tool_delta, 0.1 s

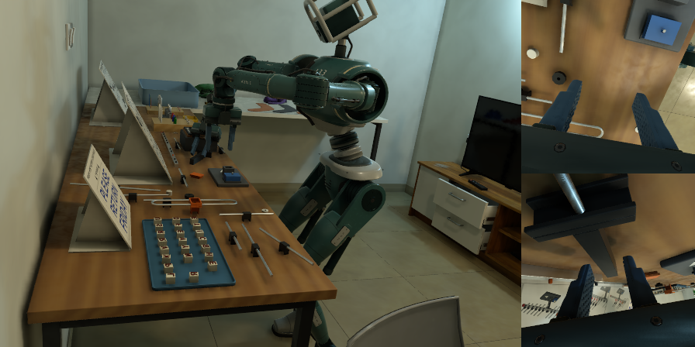R -188 477 1714, -18 71 -68, 97 1 -25, 34. L -89 355 1381, -1 100 1, 96 0 30, 59. Base. Camera 509, 3 30 95, 99 -11 0

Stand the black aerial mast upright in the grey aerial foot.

R504500504500500500500 L500500500 B500500500
